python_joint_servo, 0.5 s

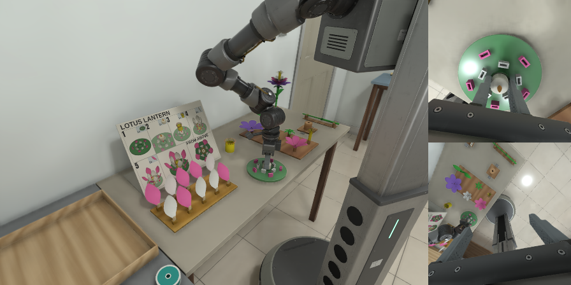R joints 138 27 -94 134 -71 43 -146, 341 -157 613, 0 0 -100, -20 -98 0, 110. L joints 50 33 -121 110 -45 -48 34, 231 229 36, 0 0 -100, 84 -54 0, 32. Torso joints 929. Base. Camera -531 703 623, 83 -26 -49, -30 -95 0
right.servo_j([2.408, 0.479, -1.637, 2.333, -1.242, 0.750, -2.556])
right.gripper.move(0.110)
left.servo_j([0.870, 0.575, -2.120, 1.924, -0.785, -0.842, 0.592])
left.gripper.move(0.032)
torso.move(0.929)
base.move(0.000, 0.000, 0.000)

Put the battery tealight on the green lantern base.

left.servo_j([0.895, 0.556, -2.168, 1.916, -0.754, -0.829, 0.436])
left.gripper.move(0.028)
